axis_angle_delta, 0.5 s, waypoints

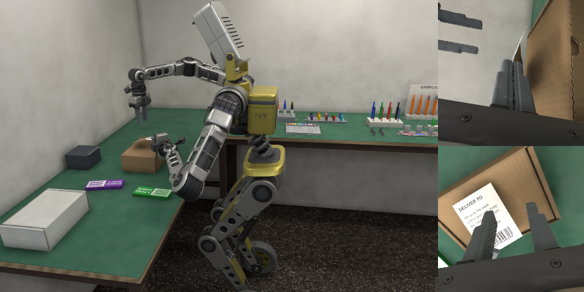R 506 -49 953, 0 0 -100, -21 -98 0, 36. L 419 32 888, 68 -73 -3, 0 3 -100, 0. Base. Camera -189 1341 1432, 21 -90 -38, -98 -22 -3

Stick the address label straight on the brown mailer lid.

right position: 0.5 3.5 -4.8; rotation: 0.00 0.01 1.00 12.9
left position: -0.7 0.2 -0.4; rotation: -0.74 0.67 0.03 1.4
base: 0.0 0.0 0.0
